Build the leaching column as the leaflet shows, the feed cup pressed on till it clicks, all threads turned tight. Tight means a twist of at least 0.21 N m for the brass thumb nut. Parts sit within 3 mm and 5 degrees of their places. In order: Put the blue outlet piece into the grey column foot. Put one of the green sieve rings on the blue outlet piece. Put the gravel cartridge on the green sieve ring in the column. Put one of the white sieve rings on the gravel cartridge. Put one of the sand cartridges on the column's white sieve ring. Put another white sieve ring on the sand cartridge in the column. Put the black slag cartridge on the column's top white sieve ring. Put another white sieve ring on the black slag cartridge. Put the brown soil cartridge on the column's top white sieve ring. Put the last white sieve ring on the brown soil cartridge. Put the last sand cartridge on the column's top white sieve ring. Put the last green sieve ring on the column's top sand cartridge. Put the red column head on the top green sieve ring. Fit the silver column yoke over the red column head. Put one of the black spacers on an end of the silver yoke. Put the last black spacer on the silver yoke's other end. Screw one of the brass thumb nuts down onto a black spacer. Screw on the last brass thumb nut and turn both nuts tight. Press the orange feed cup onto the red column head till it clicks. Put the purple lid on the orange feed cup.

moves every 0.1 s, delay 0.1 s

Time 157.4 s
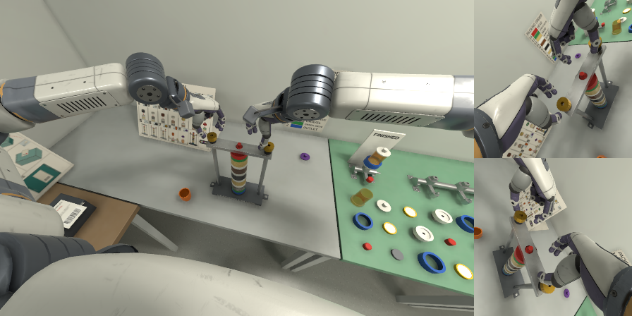C552 R517588342498600504457495590043t525519624i524577625m507577626r490540566l479539560e607534288 L481589343504600504425505434043t514481624i524423626m506423625r490460566l479461559e381547303 E515551

R519501503t490503500 L518501484t502504501
R520502497t488498500 L517501502
R517503491t486492500 L510500514
R509503486t489487500 L501499518
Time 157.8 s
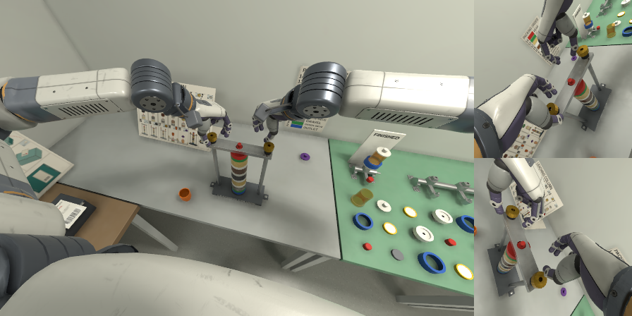C552 R522588340498600505457495590037t512525623i524577625m507577626r490540566l479539560e610534284 L485589343503600503425504434051t517488625i524423626m506423625r490460566l479461559e384545306 E515551

R501502486t494485501 L496499516
R494501488t499488501 L494500517t497493499
R489501493t503492501 L494501518t494490499
R487501496t505496500 L489501515t493487499
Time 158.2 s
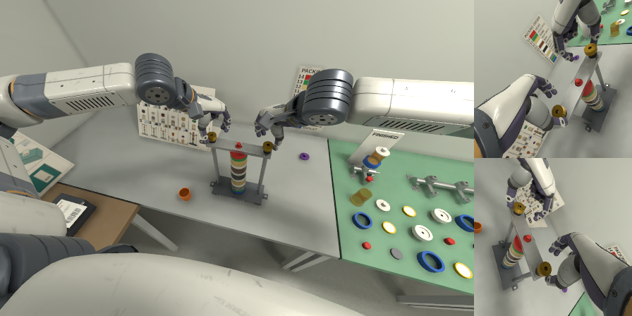C552 R520589336498600505457495590054t506508624i524577625m507577626r490540566l479539560e611534284 L484589348503600503425505434056t516493624i524423626m506423625r490460566l479461559e384546307 E515551

R487501499t507500500 L486500505t495483499
R488500501t509505501 L489500486t499487499
R489499504t511509501 L498499472t501499500
R491499512t510512501 L509500471t502504501
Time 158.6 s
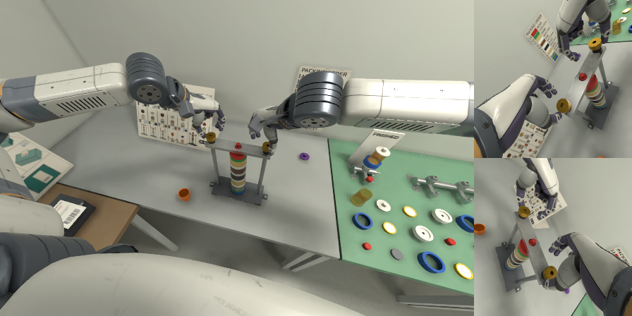C552 R517589336498600504457495590059t513503624i524577625m507577626r490540566l479539560e608534287 L480589344504600503425505434041t513478624i524423626m506423625r490460566l479461559e380547303 E515551

R495500517t507515500e494499505 L516501484t502506501
R503501520t502516500e497499502 L515502503
R509501517t497515500 L509501516
R514501510t493509500 L501500520e504497504
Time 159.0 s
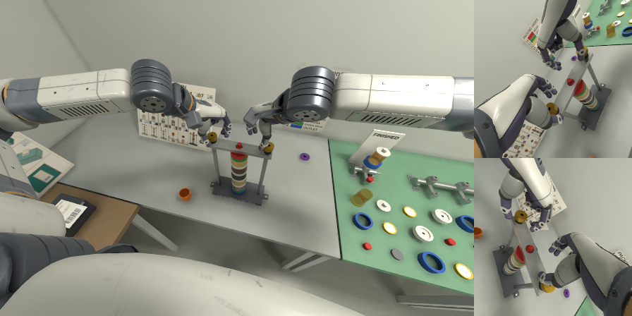C552 R516588341498600504457495590043t525518624i524577625m507577626r490540566l479539560e606534287 L485589342504600503425505434047t515484625i524423626m506423625r490460566l479461559e384546307 E515551

R516501504t491503500 L497499516
R512501501t490497500 L497500511t496495499
Rt491492500 Lt493492499
Rt493489501 Lt491489499
